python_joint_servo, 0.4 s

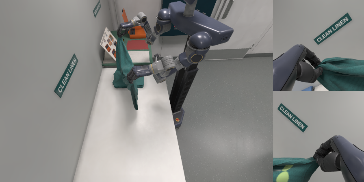R joints 82 46 -43 135 57 -78 11, 433 -302 505, 59 5 -81, 81 7 59, 0, tips 15 53 119, 22 55 125, 3 56 125, -13 51 122, -28 53 110. L joints -26 43 44 128 11 -101 -34, 497 190 478, 53 -14 -84, -81 22 -54, 0, tips 14 -44 122, 18 -60 126, 4 -59 126, -13 -52 122, -28 -54 109. Torso joints 744. Base. Camera 626 716 1030, -17 -60 -78, -94 34 -5
right.servo_j([1.432, 0.804, -0.751, 2.361, 0.986, -1.369, 0.187])
right.gripper.move(0.000)
right.move_thumb(0.015, 0.053, 0.119)
right.move_index(0.022, 0.055, 0.125)
right.move_middle(0.003, 0.056, 0.125)
right.move_ring(-0.013, 0.051, 0.122)
right.move_little(-0.028, 0.053, 0.110)
left.servo_j([-0.460, 0.744, 0.775, 2.240, 0.190, -1.765, -0.586])
left.gripper.move(0.000)
left.move_thumb(0.014, -0.044, 0.122)
left.move_index(0.018, -0.060, 0.126)
left.move_middle(0.004, -0.059, 0.126)
left.move_ring(-0.013, -0.052, 0.122)
left.move_little(-0.028, -0.054, 0.109)
torso.move(0.744)
base.move(0.000, 0.000, 0.000)

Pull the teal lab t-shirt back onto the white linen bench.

right.servo_j([1.404, 0.843, -0.751, 2.372, 0.917, -1.357, 0.267])
right.move_thumb(0.019, 0.067, 0.111)
right.move_index(0.020, 0.040, 0.118)
right.move_middle(0.004, 0.048, 0.121)
left.servo_j([-0.313, 0.832, 0.791, 2.321, 0.193, -1.877, -0.606])
left.move_thumb(0.019, -0.067, 0.110)
left.move_index(0.019, -0.040, 0.118)
left.move_middle(0.004, -0.050, 0.122)
left.move_ring(-0.013, -0.053, 0.122)
